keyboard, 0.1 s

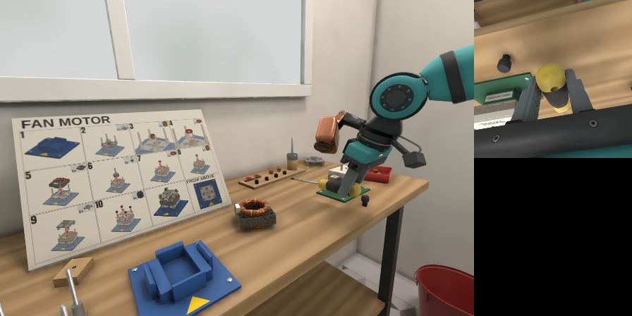R 258 200 487, -21 93 29, -82 0 -58, 33. Camera 262, -1 22 97, 100 5 0

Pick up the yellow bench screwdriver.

> r17 w9 k3 q5 l3 x4
